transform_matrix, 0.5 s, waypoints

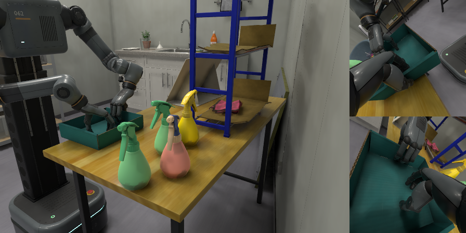R 472 -13 18, 0 0 -100, 50 87 0, 48, tips 19 16 123, 27 83 124, 6 80 124, -16 81 121. L 444 135 27, 0 6 -100, -2 100 6, 17, tips 17 -33 123, 25 -65 124, 6 -66 123, -14 -65 120. Base. Camera 1250 -614 413, -53 78 -34, 83 55 -1
right matrix: -0.865 0.501 0.001 0.472 0.501 0.865 0.003 -0.013 0.000 0.003 -1.000 0.018; gripper: 0.048; thumb: 0.019 0.016 0.123; index: 0.027 0.083 0.124; middle: 0.006 0.080 0.124; ring: -0.016 0.081 0.121
left matrix: -1.000 -0.018 -0.003 0.444 -0.018 0.998 0.057 0.135 0.002 0.057 -0.998 0.027; gripper: 0.017; thumb: 0.017 -0.033 0.123; index: 0.025 -0.065 0.124; middle: 0.006 -0.066 0.123; ring: -0.014 -0.065 0.120
base: 0.000 0.000 0.000

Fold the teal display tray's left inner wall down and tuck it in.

right matrix: -0.867 0.499 -0.008 0.471 0.499 0.867 -0.003 -0.017 0.006 -0.007 -1.000 0.000; gripper: 0.051; thumb: 0.017 0.014 0.123; index: 0.027 0.082 0.125; middle: 0.006 0.080 0.125
left matrix: -1.000 -0.022 -0.010 0.446 -0.022 1.000 0.016 0.141 0.010 0.016 -1.000 0.028; gripper: 0.000; thumb: 0.022 -0.062 0.110; index: 0.023 -0.046 0.117; middle: 0.006 -0.058 0.120; ring: -0.014 -0.061 0.120
base: 0.000 0.000 -0.001
